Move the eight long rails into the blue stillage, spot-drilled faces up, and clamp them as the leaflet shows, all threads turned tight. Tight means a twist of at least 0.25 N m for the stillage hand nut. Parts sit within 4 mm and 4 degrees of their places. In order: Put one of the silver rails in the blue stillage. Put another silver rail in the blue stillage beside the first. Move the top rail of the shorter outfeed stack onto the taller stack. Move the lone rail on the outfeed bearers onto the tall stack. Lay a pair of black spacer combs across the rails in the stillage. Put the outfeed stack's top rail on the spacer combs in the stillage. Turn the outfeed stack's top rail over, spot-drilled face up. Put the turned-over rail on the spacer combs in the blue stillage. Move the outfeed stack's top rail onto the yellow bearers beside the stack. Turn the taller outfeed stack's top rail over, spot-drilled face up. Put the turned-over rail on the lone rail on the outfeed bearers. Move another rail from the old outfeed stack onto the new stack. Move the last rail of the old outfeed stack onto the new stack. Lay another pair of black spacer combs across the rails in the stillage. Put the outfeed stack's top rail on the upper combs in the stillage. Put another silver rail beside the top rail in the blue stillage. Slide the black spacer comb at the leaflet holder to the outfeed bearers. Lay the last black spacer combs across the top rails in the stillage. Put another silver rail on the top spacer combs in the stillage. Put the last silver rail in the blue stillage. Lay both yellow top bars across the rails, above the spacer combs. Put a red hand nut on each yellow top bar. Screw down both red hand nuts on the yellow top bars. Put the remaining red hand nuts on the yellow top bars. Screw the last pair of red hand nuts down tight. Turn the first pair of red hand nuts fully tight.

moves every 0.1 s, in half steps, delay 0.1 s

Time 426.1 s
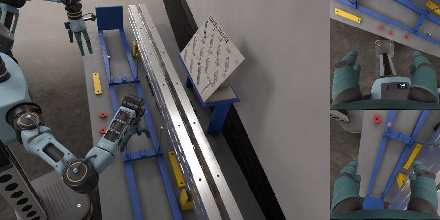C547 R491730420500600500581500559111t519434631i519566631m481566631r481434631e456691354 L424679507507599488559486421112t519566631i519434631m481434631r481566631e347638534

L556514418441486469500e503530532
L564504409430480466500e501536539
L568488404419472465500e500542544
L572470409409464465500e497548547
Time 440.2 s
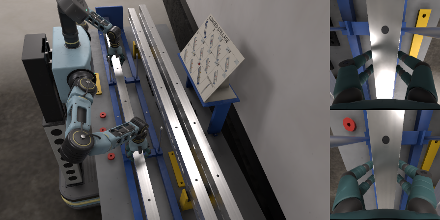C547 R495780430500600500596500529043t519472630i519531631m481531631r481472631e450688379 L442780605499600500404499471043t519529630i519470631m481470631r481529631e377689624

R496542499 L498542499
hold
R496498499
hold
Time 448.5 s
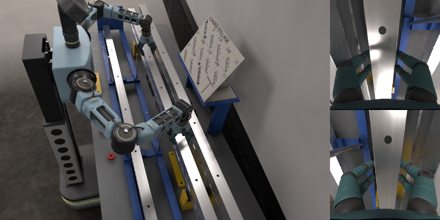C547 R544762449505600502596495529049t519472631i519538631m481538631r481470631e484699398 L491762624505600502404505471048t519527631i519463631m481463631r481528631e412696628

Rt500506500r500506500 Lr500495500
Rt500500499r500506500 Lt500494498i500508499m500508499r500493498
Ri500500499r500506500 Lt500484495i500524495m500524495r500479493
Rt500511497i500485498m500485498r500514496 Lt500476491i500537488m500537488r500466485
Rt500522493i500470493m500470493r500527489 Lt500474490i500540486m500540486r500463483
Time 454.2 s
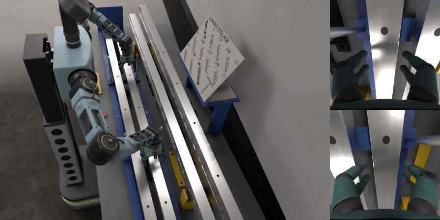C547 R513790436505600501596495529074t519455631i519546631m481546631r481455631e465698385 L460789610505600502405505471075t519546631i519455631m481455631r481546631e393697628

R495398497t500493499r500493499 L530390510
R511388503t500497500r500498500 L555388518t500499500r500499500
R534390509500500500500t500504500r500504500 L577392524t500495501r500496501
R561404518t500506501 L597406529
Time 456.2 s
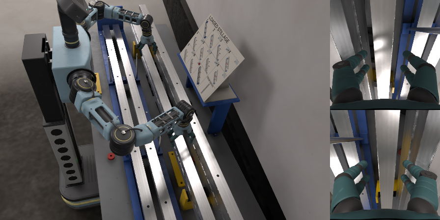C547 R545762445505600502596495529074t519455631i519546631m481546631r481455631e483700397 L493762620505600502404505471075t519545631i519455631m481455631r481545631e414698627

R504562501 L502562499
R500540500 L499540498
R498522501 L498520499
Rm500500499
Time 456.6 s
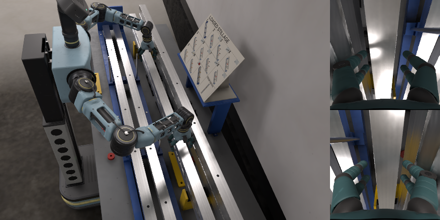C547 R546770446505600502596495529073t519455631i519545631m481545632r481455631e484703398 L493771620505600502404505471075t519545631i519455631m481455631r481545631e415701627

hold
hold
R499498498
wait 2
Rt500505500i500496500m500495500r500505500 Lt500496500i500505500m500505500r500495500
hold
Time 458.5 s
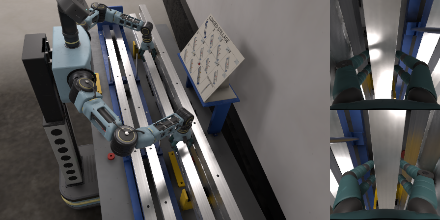C547 R546771446505600501596495529048t519471631i519536631m481536631r481472631e484703398 L493771620505600502404505471048t519527632i519463631m481462631r481527631e415701627

Rt500516495i500477495m500477495r500521493 Lt500499500r500495500
Rt500524491i500463488m500463488r500534485 Lt500491497i500515498m500515498r500486496
Rt500526490i500460485m500460485r500538482 Lt500481493i500531492m500531492r500473489
Rr500537483 Lt500474488i500542485m500542485r500463481
Lt500475490m500540486
Lr500464482
R496484499t500524491 L496484499
R489462497 L491460496
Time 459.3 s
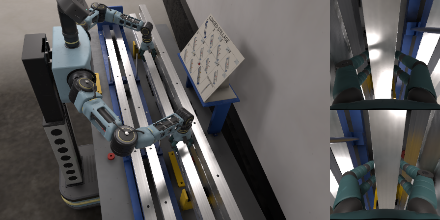C547 R546771446505600501596495529043t519474630i519534631m481534631r481474631e483703398 L493771620505600502404505471044t519524630i519465631m481465631r481524631e415701627

R486430496 L488430495
R484398494500500500500 L486398496500500500500
R484378496 L486370496498500501500
R489360497501500502500 L491362498499500502500
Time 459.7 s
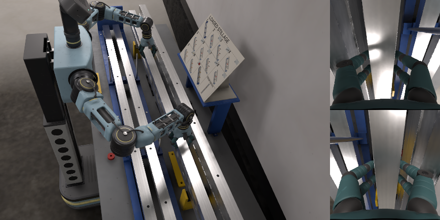C547 R545759445504600501596496529043t519474630i519534631m481534631r481474631e482699396 L492759620504600502404505471044t519524630i519465631m481465631r481524631e412697628

R505364503499500502500 L509366504499500502500
R527374509499500504500 L529380508499500504500
R557404517e556480557 L559404517
R584436526499500504500e568482580 L584436526499500502500e601484474
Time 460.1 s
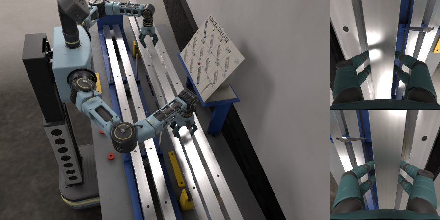C547 R548740446502600501596498529043t519474630i519534631m481534631r481474631e486696400 L495740621502600501404502471043t519524630i519465631m481465631r481524631e418694627

R598468531500500500500e567488589 L598468531e606488464
R596490531500500494500e558492588 L596490529501500496500e595490463
R573498523501500489500e539494564 L573498523504500491500
R541496513 L541496513
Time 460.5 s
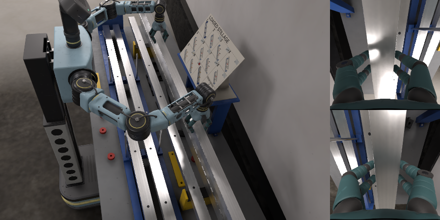C547 R565738451502600501596498529043t519474630i519534631m481534631r481474631e496694413 L512738626502600500404502471044t519524630i519465631m481465631r481524631e433692621

R514490504 L514492504
R500486500
hold
hold
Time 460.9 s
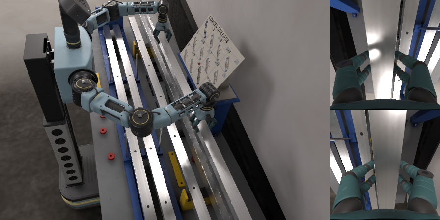C547 R567738452504600501596496529043t519474630i519534631m481534631r481474631e497694415 L514738627504600502404504471044t519524630i519465631m481465631r481524631e435693621

hold
R491508498 L491506496
R484524496501498498500 L484520494
R484530496 L481528493
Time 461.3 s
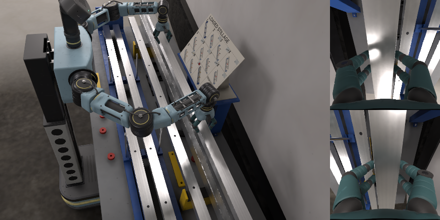C547 R567740452504600501596495529043t519474630i519534631m481534631r481474631e497695414 L514740627504600502404505471044t519524630i519465631m481465631r481524631e434694621

R489524497 L486524496
L491510496499498498500
R494500500
hold
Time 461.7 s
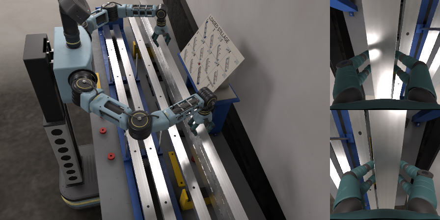C547 R566744452505600501596495529043t519474630i519534631m481534631r481474631e496696413 L513744626505600502405505471043t519524630i519465631m481465631r481524631e433695622

R494494500500500500500
hold
L495492497500500500500
R496504499t500513497i500479495m500479495r500520494 L495502497t500487496i500522495m500521495r500481493
Rt500501500i500501500m500499500r500499500 Lt500501500i500501500m500499500r500499500
Rt500498500i500502500m500502500r500498500 Lt500502500i500498500m500498500r500502500
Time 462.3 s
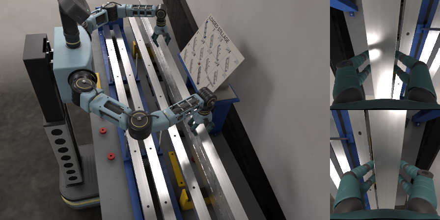C547 R566744452505600501596495529045t519474631i519535631m481535631r481473631e496696413 L513744626505600502404506471045t518525630i519463631m481463631r481525631e433696622

Rt500496500i500503500m500504500r500496500 Lt500504500i500497500m500497500r500504500
Rt500487500i500509500m500509500r500487500 Lt500514500i500491500m500492500r500515500
Rt500482500i500515500m500515500r500482500 Lt500519501i500484500m500484500r500520500
Rt500487500i500510500m500509500r500486500 Lt500514500i500489500m500489500r500516500
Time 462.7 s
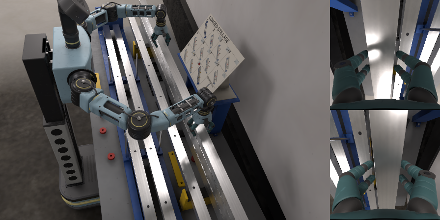C547 R566745452505600501596495529066t519461631i519544631m481544631r481462631e496697414 L513745626505600502405505471068t518538631i519454631m481454631r481537631e433696621

Ri500502500m500501500 L498498501t500507500i500498500m500498500r500508500
Ri500497500 Li500505500m500505500r500503500
Rr500499500
R498484499 L498484499
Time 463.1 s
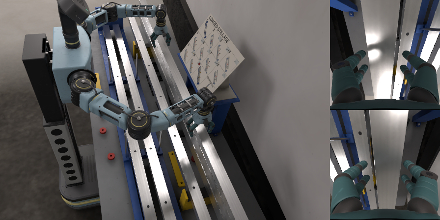C547 R566745452505600501596495529074t519455631i519546631m481546631r481455631e496697414 L513745626505600502405505471076t518545631i519453631m481453631r481545631e433696621

R498456499 L498456499i500502500m500502500e508478498
R493424498 L493424498
R486398496 L486400496
R462402490 L461404488
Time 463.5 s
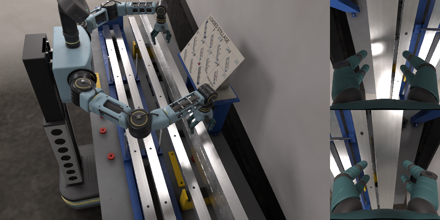C547 R566735451505600501596495529073t519455631i519545631m481545631r481455631e496693414 L512735626505600502405505471074t518545631i519455631m481455631r481545631e433692622

R425426478 L427428477
R400474468 L402476469
R392524464 L395526467
R411570471 L414574474
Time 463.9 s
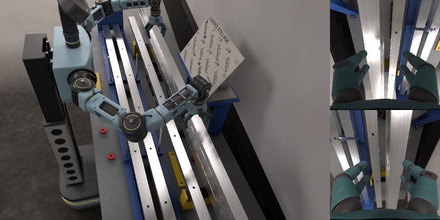C547 R552728448506600501595493529073t519455631i519545631m481545631r481455631e489692403 L499728622506600502405507471074t518545631i519455631m481455631r481545631e421691626

R443606481 L443608483
R471628492e475524476 L473628491
R489638497 L489636497
R493636498 L496634499
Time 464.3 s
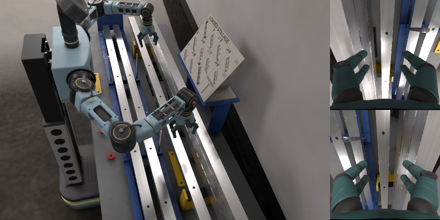C547 R546747445505600501596495529073t519455631i519545631m481545631r481455631e483696397 L493747620505600502405505471074t518545631i519455631m481455631r481545631e414695628

R493632498 L493632498e503526497
R493608498 L493608498
R496572499 L496570499
R498536499 L498534499
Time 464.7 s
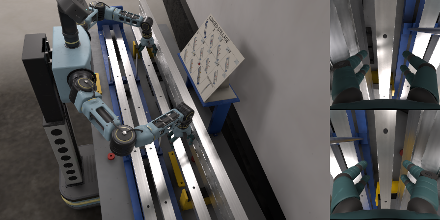C547 R545766445505600501596495529073t519455631i519545631m481545631r481455631e483701397 L492766620505600502405505471074t518545631i519455631m481455631r481545631e414699627

hold
hold
hold
R492528515 L492528517
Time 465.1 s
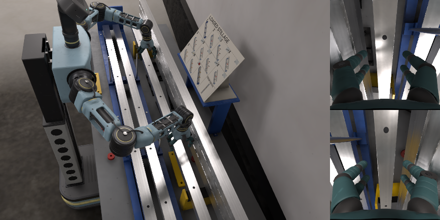C547 R545767445505600501596495529073t519455631i519545631m481545631r481455631e483702397 L492767620505600502405505471074t518545631i519455631m481455631r481545631e414700627

R489556528 L487556529
R488570530 L487572529
R493562519 L490564517
R496542507 L493542506
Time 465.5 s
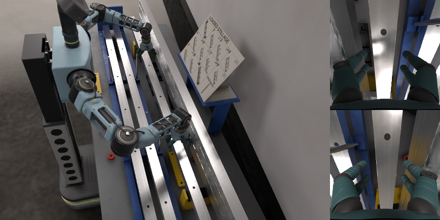C547 R544777449505600501596495529073t519455631i519545631m481545631r481455631e484705400 L491777624505600501405505471074t518545631i519455631m481455631r481545631e414702627

R498522499 L496520499
L498506499
hold
hold
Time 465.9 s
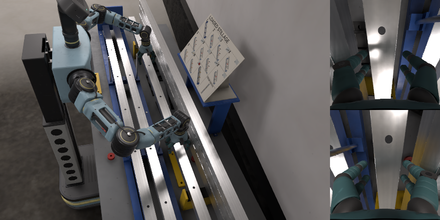C547 R544780449505600501596495529073t519455631i519545631m481545631r481455631e484706400 L491780624505600502405505471074t518545631i519455631m481455631r481545631e414703626

hold
Rt500506500i500495500m500495500r500505500 Lt500495500i500505500m500505500r500495500
hold
Rt500506500i500495500m500495500r500505500 Lt500495500m500505500
Rt500505500i500495500m500495500r500505500 Lt500495500i500505500m500505500r500495500
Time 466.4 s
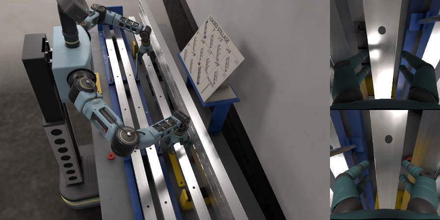C547 R544780449505600501596495529064t519461631i519541631m481541631r481459631e484706400 L491780624505600502405505471065t518540631i519459631m481459631r481541631e414703626

Rt500505500i500495500m500495500r500505500 Lt500495500i500505500m500505500r500495500
Rt500505500i500495500m500495500r500505500 Lt500495500i500505500m500505500r500495500
Rt500505500i500495500m500495500r500505500 Lt500495500i500505500m500505500r500495500
Rt500505500i500500501m500501500r500505500 Lt500495500i500505500m500501500r500495500
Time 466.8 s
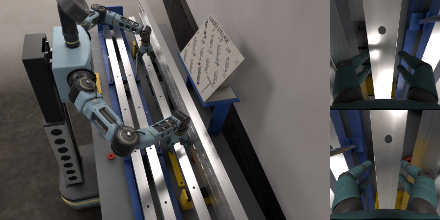C547 R544780449505600501596495529053t519467631i519537631m481537631r481465631e484706400 L491780624505600502405505471055t518534631i519463631m481463631r481536631e414703626

Rt500505500i500501500m500501500r500505500 Lt500495500i500500499m500499500r500495500
Rt500505500r500505500 Lt500495500i500499500m500499500r500495500
Rt500505500r500505500 Lt500495500r500495500
Rt500504500r500505500 Lt500495500r500495500
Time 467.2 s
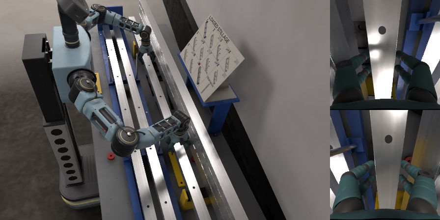C547 R544780449505600501596495529049t519473631i519538631m481538631r481470631e484706400 L491780624505600502405505471049t519528631i519463631m481463631r481530631e414703626

R498500501t500504500r500505500 Lt500495500r500495500
Rt500499500r500505500 Lt500501500r500494500
Rr500505500 Lt500501500r500494500
Rt500505499i500493500m500493500r500506499 Lt500494498i500508499m500508499r500493498
Rt500515496i500477496m500477496r500521493 Lt500483495i500524495m500524495r500478492
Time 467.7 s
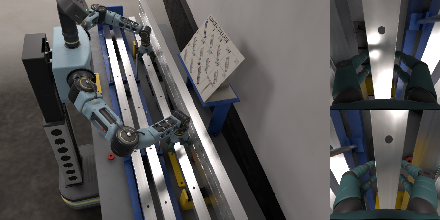C547 R543780449505600501596495529047t519474631i519538631m481538631r481474631e484706400 L491780624505600502405505471048t518526631i519463631m481463631r481526632e414703626

Rt500524491i500463489m500463489r500534484 Lt500475491i500537489m500537489r500465484
Rt500525490i500460486m500460486r500538481 Lt500474490i500540486m500540486r500462481
Rr500537481
R496482499 L496482499
R489456497 L491456496
R486418494 L486420494
